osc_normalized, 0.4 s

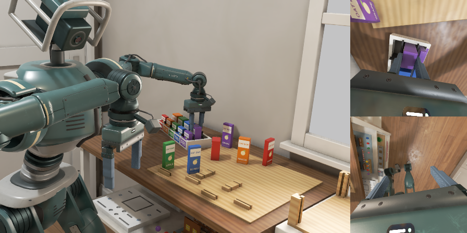R 364 -202 243, 0 0 -100, 0 -100 0, 110. L 237 649 88, -1 0 -100, -67 -75 0, 33. Base. Camera 798 -959 647, -36 88 -29, 92 39 4

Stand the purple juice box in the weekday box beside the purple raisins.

[0.000, 0.000, 0.000, 0.000, 0.000, 0.000, -1.00, 0.000, -0.001, -0.006, 0.012, -0.008, -0.001, 0.20, 0.000, 0.000, 0.000]
